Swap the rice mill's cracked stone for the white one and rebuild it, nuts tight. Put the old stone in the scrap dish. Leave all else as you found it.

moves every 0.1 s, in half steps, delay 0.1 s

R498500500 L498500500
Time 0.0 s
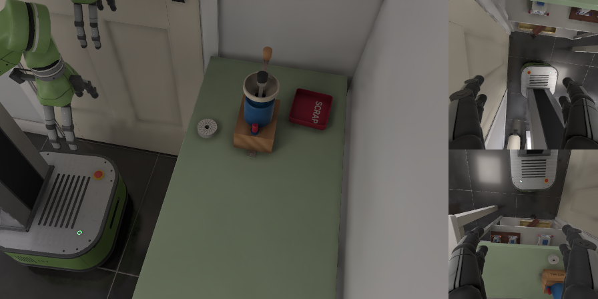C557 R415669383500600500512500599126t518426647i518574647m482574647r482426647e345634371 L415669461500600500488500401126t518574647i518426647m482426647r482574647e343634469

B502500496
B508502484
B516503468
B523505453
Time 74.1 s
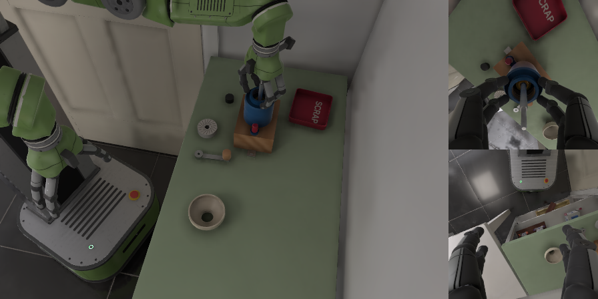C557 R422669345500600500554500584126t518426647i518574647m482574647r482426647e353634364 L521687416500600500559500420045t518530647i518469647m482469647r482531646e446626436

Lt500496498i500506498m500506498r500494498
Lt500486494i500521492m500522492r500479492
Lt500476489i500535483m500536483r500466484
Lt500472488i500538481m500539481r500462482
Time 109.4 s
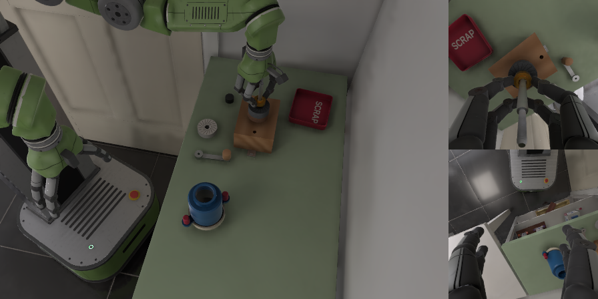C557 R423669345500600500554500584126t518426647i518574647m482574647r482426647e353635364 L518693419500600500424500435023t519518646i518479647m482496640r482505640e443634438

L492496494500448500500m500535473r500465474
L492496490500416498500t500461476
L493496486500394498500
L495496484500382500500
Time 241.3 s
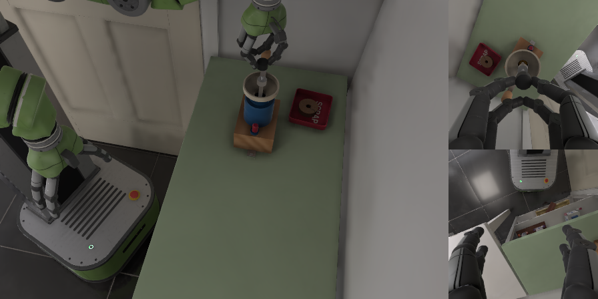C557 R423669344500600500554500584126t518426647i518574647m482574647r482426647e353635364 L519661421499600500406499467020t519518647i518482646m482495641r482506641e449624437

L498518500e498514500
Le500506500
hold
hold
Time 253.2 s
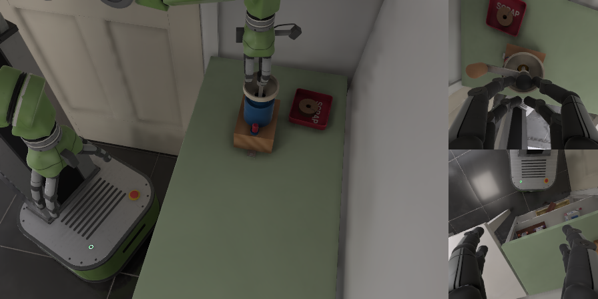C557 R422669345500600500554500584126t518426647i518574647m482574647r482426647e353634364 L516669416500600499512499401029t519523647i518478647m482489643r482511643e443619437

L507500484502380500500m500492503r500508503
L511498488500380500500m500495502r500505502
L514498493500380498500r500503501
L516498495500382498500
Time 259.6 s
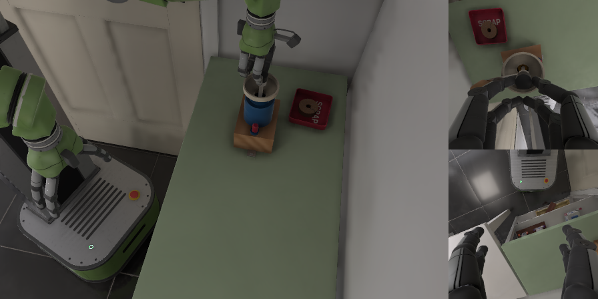C557 R423669345500600500554500584126t518426647i518574647m482574647r482426647e353634364 L517670418500600499463499407025t519520647i518479646m482492642r482508643e442616438

L497498484500392500500t500504500i500496500m500492501r500508501
L501500482500382502500i500497500m500489503r500511503
L505498482500380500500t500502500i500499500m500489503r500511503
L509498484500380500500r500508502
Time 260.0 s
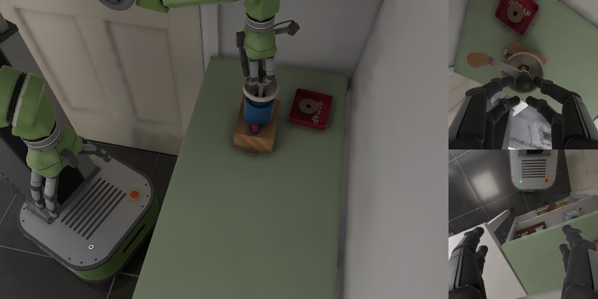C557 R422669345500600500554500584126t518426647i518574647m482574647r482426647e353634364 L517670415500600500534500406032t519524647i518476646m482485644r482515644e443620436

L511498488500380500500t500499499m500495501r500505501
L512498493500380500500m500497501r500503501
L514498495500382500500t499500500
L516498499500380500500
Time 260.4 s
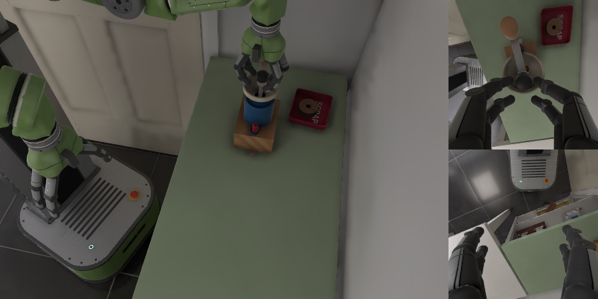C557 R423669345500600500554500584126t518426647i518574647m482574647r482426647e353634364 L519670412500600500595500468032t519524646i518476646m482478646r482523646e447624434

L516498503500380500500r500501500
L514498507500382500500
L512498511500382500500
L509500514500380500500m500499500
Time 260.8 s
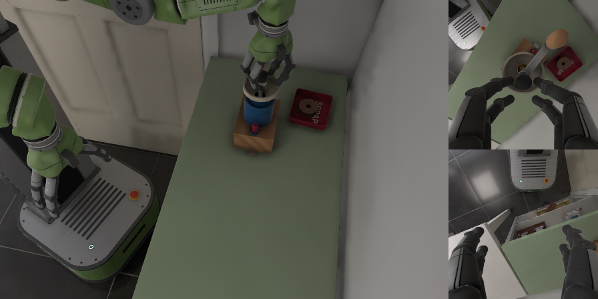C557 R423669345500600500554500584126t518426647i518574647m482574647r482426647e353634364 L523670412500600500585500553032t518524647i518476646m482477646r482524646e452627434

L507500516500380500500
L503498518500382500500e508510506
L499496518500380500500e504502508
L495498520502380500500e498500508
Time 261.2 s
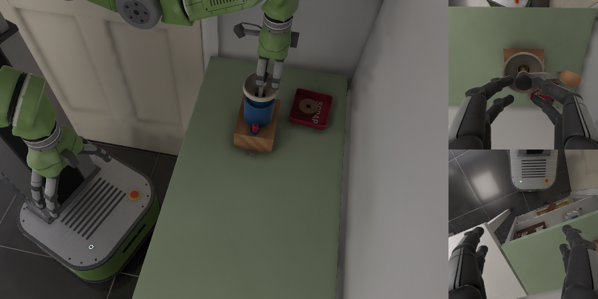C557 R423669345500600500554500584126t518426647i518574647m482574647r482426647e353634364 L525670416499600500512500599032t518524647i518476646m482476646r482524646e454630435

L491498518502382500500
L487498513500382500500
L483498511500380500500
L482498509500380500500
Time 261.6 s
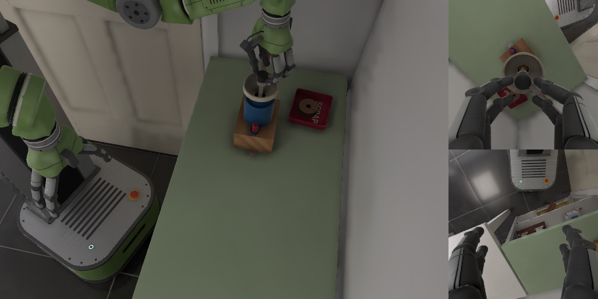C557 R422669345500600500554500584126t518426647i518574647m482574647r482426647e353634364 L524670419499600500430500572032t518524647i518476646m482476646r482524646e453632436

L480498507500380500500
L480498503500380500500
L480498499500386500500
L482500495500406500500
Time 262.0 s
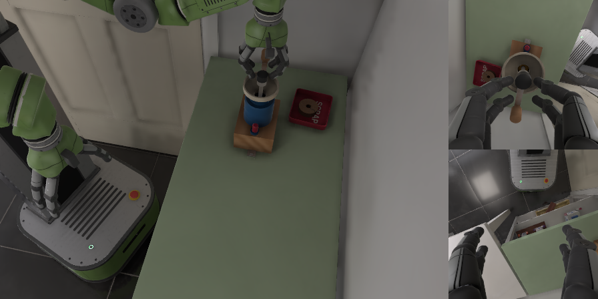C557 R423669345500600500554500584126t518426647i518574647m482574647r482426647e353634364 L520670421500600500401500490032t518524647i518476646m482476646r482524646e450635437

L486500495500432500500t500497500i500503500m500502500r500498500
L494498496500462500500t500491500i500508500m500508500r500492500
L496498498500486500500t500488500i500512500m500511500r500488500
L498498500500496500500t500495500i500508500m500508500r500492500
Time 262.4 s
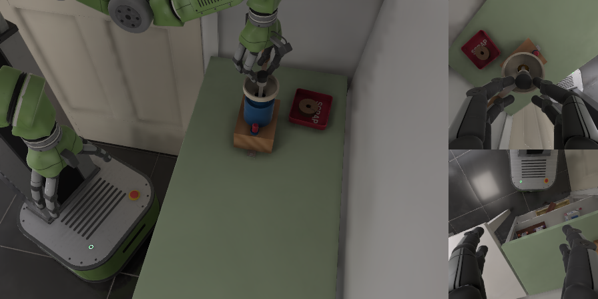C557 R422669345500600500554500584126t518426647i518574647m482574647r482426647e353634364 L518670420500600500419500441026t518521647i518479647m482478646r482522647e448635437

Lt500497497i500505497m500502498r500498498
Lt501493495i500511494m500505496r500495496
Lt501490495i500515493m500508495r500492495
L498498500500504500500t500491497i500513496m500506498r500494498
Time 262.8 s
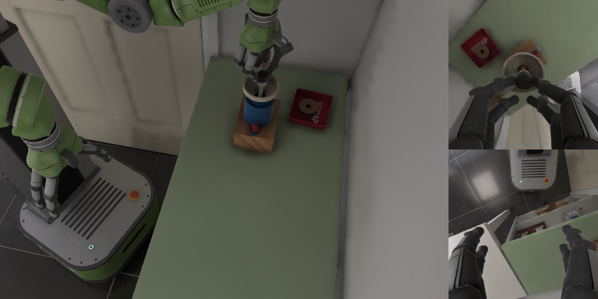C557 R423669345500600500554500584126t518426647i518574647m482574647r482426647e353634364 L518670420500600500420500440023t518519646i518481646m482486644r482513645e448635437

L500496502500526500500t500492498i500510497m500501500r500499500
L504496504500552500500t500493498i500509497m500497501r500503501
L510496504500582500500t500494498i500508497m500496501r500504501
L514498503500606500500t500495498
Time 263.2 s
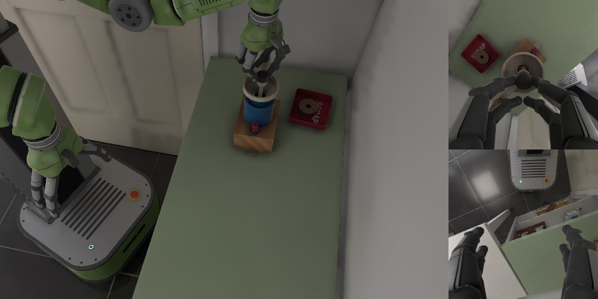C557 R423669345500600500554500584126t518426647i518574647m482574647r482426647e353634364 L519670420499600500410499456022t519519646i518481646m482491643r482509643e449634437

L516498501500618498500m500497501r500502501
L516496497498620498500i500507498r500502501
L514496491500620500500t500496499
L511498488500620500500
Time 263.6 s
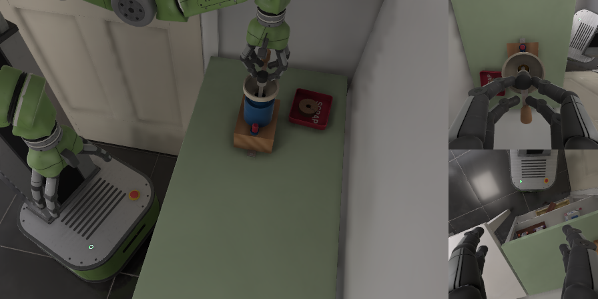C557 R423669345500600500554500584126t518426647i518574647m482574647r482426647e353634364 L523670420500600500407500537023t519519646i518481646m482487644r482512644e451630437

L507496486500620500500
L505496484500620500500i501507498r500501500
L501498482500620500500i501507498
L497498482498620498500i501507498
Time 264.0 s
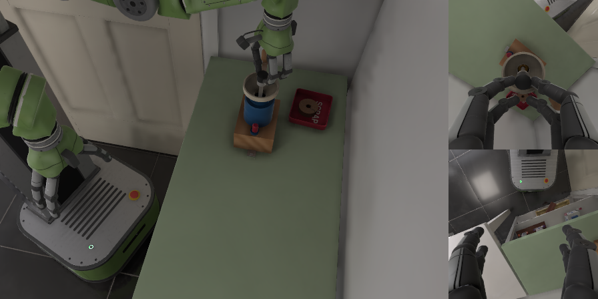C557 R423669345500600500554500584126t518426647i518574647m482574647r482426647e353634364 L525670418499600501471499596023t519519646i518480646m482487644r482513644e453625436

L491498482498620498500
L489498483500620500500
L485498485500620500500
L482498489500620500500
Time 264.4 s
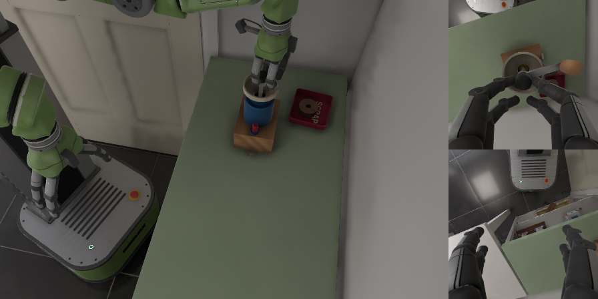C557 R423669345500600500554500584126t518426647i518574647m482574647r482426647e353634364 L525670414500600500557500582023t519519646i518480646m482487644r482514644e452622434

L480498493500620500500
L480498497500620500500
L478498501500620500500i501506498m500499501
L478498505500620500500i501506498
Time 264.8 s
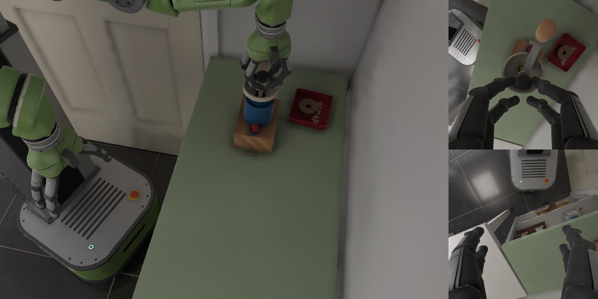C557 R423669345500600500554500584126t518426647i518574647m482574647r482426647e353634364 L521670412500600500600500507023t519519646i518481646m482487644r482514644e448619434

L482498509500620500500i501506498
L483498511500620500500i502505498
L485498515500620500500i502505498
L489498518500620500500i502506498e490498508
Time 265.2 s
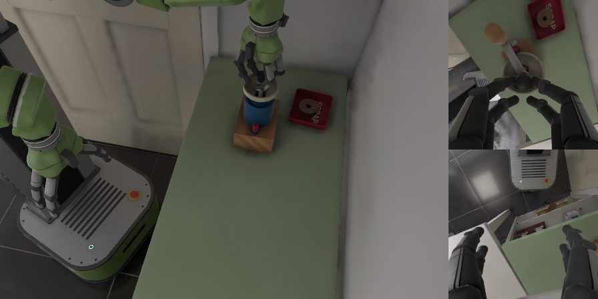C557 R423669345500600500554500584126t518426647i518574647m482574647r482426647e353634364 L518670413500600500568500427023t519520647i518481646m482485645r482514644e444616436

L493498518500620500500i502505498e496504508
L497498518500616500500i502505498e498504506
L499498514500594500500i502505498e502500506
L500498510500568500500t500496499i501504499e502498504
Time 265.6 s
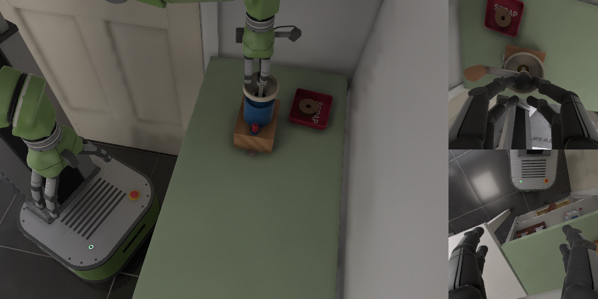C557 R423669345500600500554500584126t518426647i518574647m482574647r482426647e353634364 L516670417500600500486500401023t519520647i518481646m482485645r482514644e442616437

L498496506500536500500t500499500i500502500
L498496502500508500500t500501500i500499500m500499500
L496498498500476500500t500502500m500498500r500502500
L494498492500448500500t500502500i500498500m500497500r500503500
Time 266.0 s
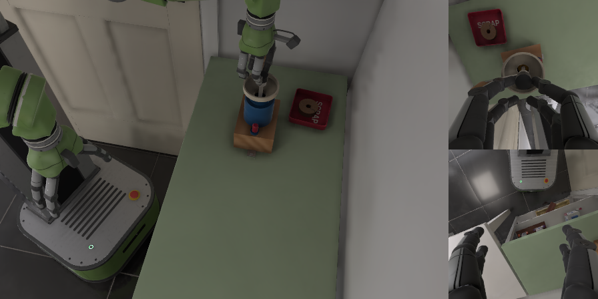C557 R423669345500600500554500584126t518426647i518574647m482574647r482426647e353634364 L517670418500600500457500410025t519520647i518480646m482485645r482514644e442615438

L495498488500416500500t500502500i500498500m500497500r500504500
L499498484500392500500t500502500i500498500m500497500
L503498482500382500500m500496501r500504501
L505500482500382500500m500496501r500504501
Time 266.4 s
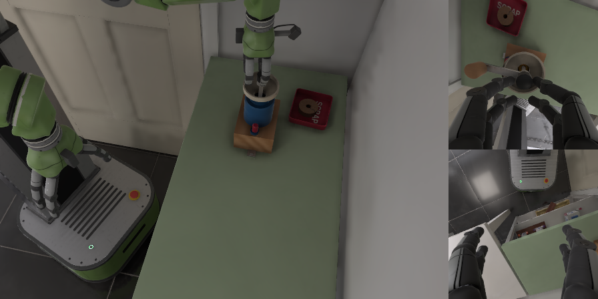C557 R422669345500600500554500584126t518426647i518574647m482574647r482426647e353634364 L516670416500600500513500401029t519523647i518478646m482482645r482517644e443619437

L507500484500380500500i500499500m500496501r500504502
L511498488500380500500m500497501r500504502
L514498493500382500500r500503501
L514498495502382500500
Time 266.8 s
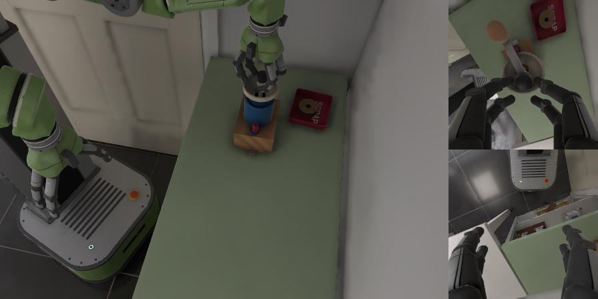C557 R423669345500600500554500584126t518426647i518574647m482574647r482426647e353634364 L518670412500600500585500448031t519524647i518477646m482478646r482522646e446623435

L514498499500380500500m500499500
L516498503500380498500
L516498509500380500500
L514498511500380500500
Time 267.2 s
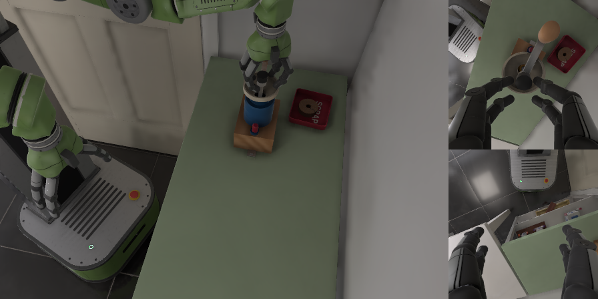C557 R423669345500600500554500584126t518426647i518574647m482574647r482426647e353634364 L522670412500600500594500533031t519524647i518476646m482477646r482523646e450626434

L509498514500380500500
L505498516500382500500
L503498518500382500500
L499498518500380500500e504508506
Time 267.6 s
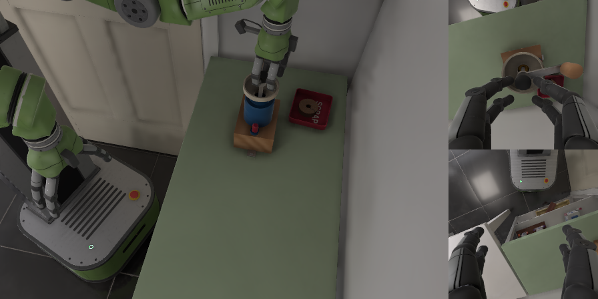C557 R423669345500600500554500584126t518426647i518574647m482574647r482426647e353634364 L525670415500600500533500594031t519524647i518476646m482476646r482524646e454629434

L495498518500380500500e498500508
Re502502500 L489500518500382500500e492496508
L485498515500382500500
L483498513500380500500
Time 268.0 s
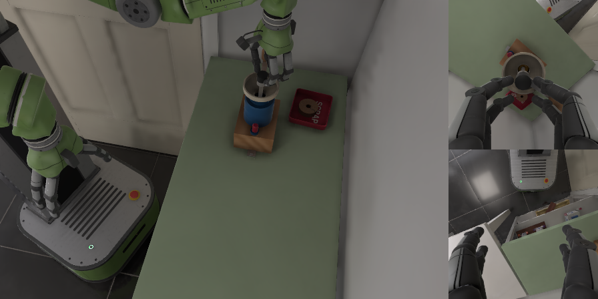C557 R423669345500600500554500584126t518426647i518574647m482574647r482426647e353634364 L525670419500600500448500585031t519524647i518476646m482476646r482524646e453630436

L484498509500380500500
L482498505500380500500
L480498501500380500500
L480498497500386500500
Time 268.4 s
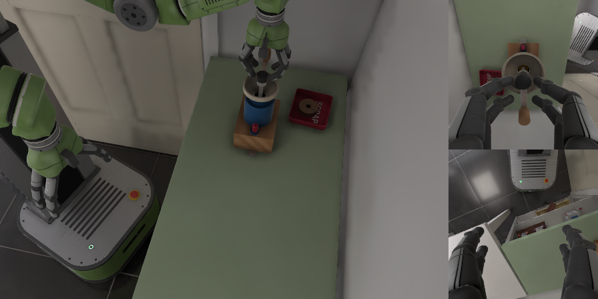C557 R423669345500600500554500584126t518426647i518574647m482574647r482426647e353635364 L521670421500600500401500512031t519524647i518476646m482476646r482524646e451635437

L482498497500406502500
L488498495500432500500t500497500i500502500m500502500r500498500
L492500498500462500500t500491500i500508500m500508500r500492500
L496498498500486500500t500488500i500511500m500511500r500489500
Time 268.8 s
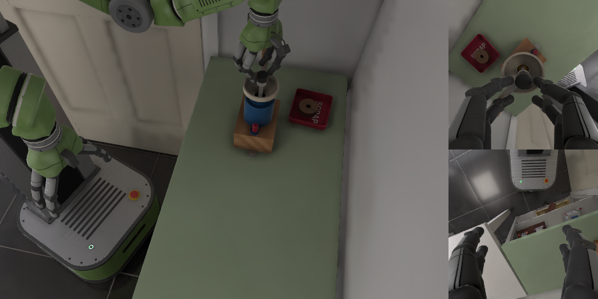C557 R422669345500600500554500584126t518426647i518574647m482574647r482426647e353635364 L518670420500600500416500445030t519523647i518477646m482477646r482523646e448635437

L498498500t500499499i500508500m500508500r500492500
L498498500500500500500t500497498i500504498m500501499r500498499
Lt500494497i500507497m500501498r500499498
Lt500491498i500509497m500504498r500496498
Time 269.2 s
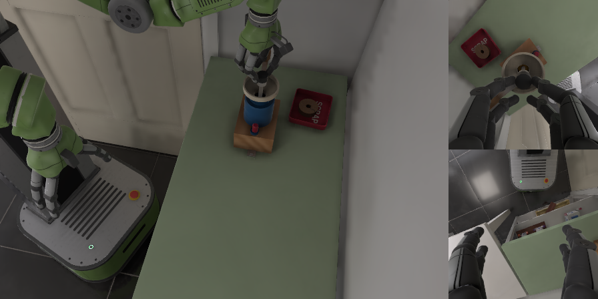C557 R422669345500600500554500584126t518426647i518574647m482574647r482426647e353635364 L518670420500600500420500440024t519520647i518480648m482486646r482514646e448635437

L498498500500504500500t500491497i500509497
L500498502500524500500
L506498504500552500500
L512498505500584500500
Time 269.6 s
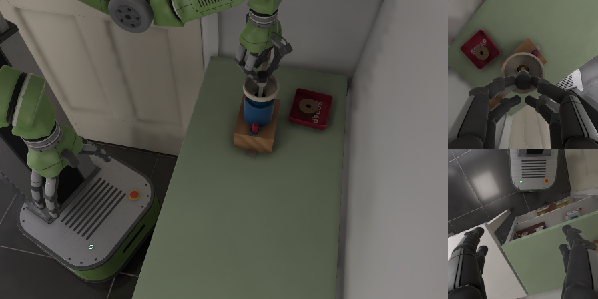C557 R422669345500600500554500584126t518426647i518574647m482574647r482426647e353635364 L518670420500600500416499446022t519518647i518480647m482489644r482511644e448635437

L514498505500606500500
L516498501500618498500
L516498497500620498500
L514498493500620500500
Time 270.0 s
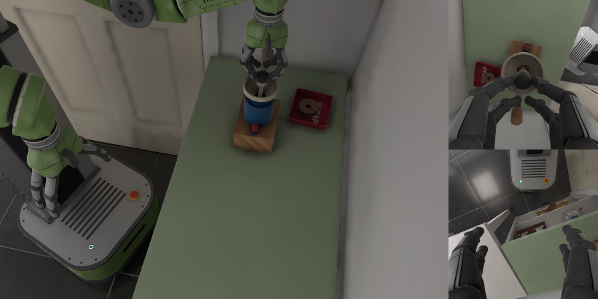C557 R423669345500600500554500584126t518426647i518574647m482574647r482426647e353635364 L521670421499600500401500516022t519518647i518480647m482490644r482510644e450632437

L513498489500620500500
L509498484500620500500
L505498482500620500500
L501498482500620500500
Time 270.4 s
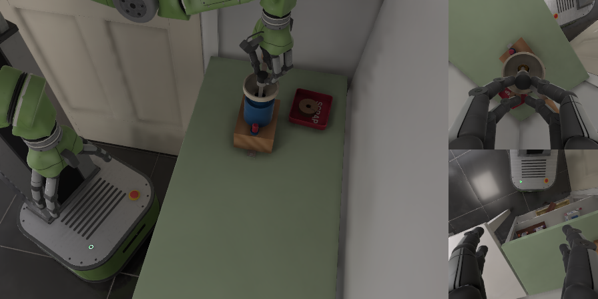C557 R423669345500600500554500584126t518426647i518574647m482574647r482426647e353635364 L525670418499600500451499587022t519518647i518480647m482490644r482510644e452627436

L497496482498620500500
L491498482500620500500
L489498483500620498500
L485498485500620500500
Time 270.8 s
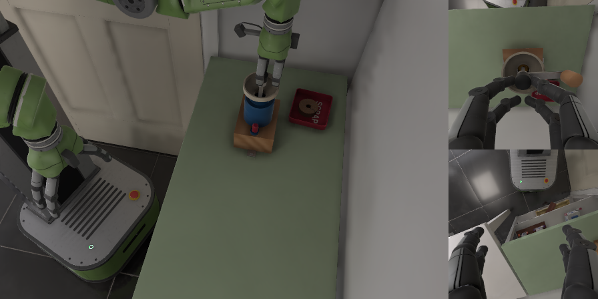C557 R423669345500600500554500584126t518426647i518574647m482574647r482426647e353635364 L525670415499600501537500593022t519518647i518480647m482490644r482510644e452623434

L480498489500620500500
L478498493500620500500
L478498497500620500500
L478498501500618500500
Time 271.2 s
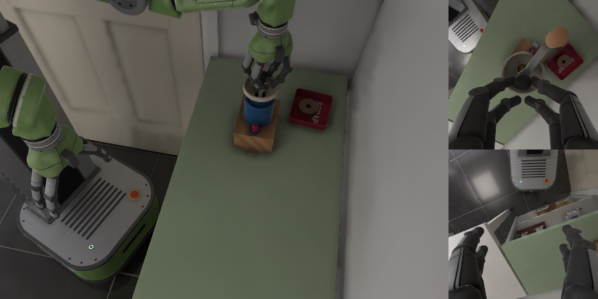C557 R423669345500600500554500584126t518426647i518574647m482574647r482426647e353635364 L522670412500600500596500529022t519518647i518480647m482490644r482510644e449620434

L478498505500620500500
L480498509500620500500
L481498513500620500500
L485498517500618500500
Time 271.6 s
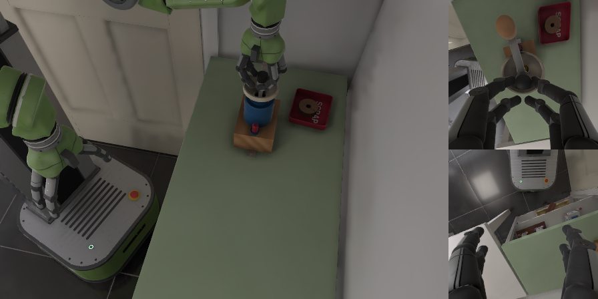C557 R423669345500600500554500584126t518426647i518574647m482574647r482426647e353635364 L518670412500600500582500443022t519519647i518480647m482490644r482510644e445617435

L489498520500620500500
L493498520500620500500e496496508
L497498520500616500500e500502506
L499498516500594500500e502498504
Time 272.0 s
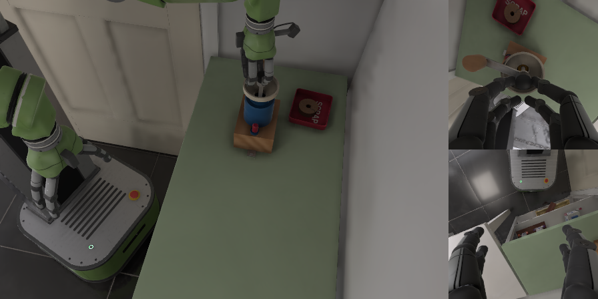C557 R422669344500600500554500584126t518426647i518574647m482574647r482426647e353635364 L516670416500600500507500400022t519519647i518481647m482490644r482510644e442615437

L501498512500568500500t500494499i500507498e502498502
L500498506500536500500t500498500i500503500e502500500
L498498502500508500500t500501500i500499500m500499500r500501500
L496498498500476500500i500499500m500498500r500502500
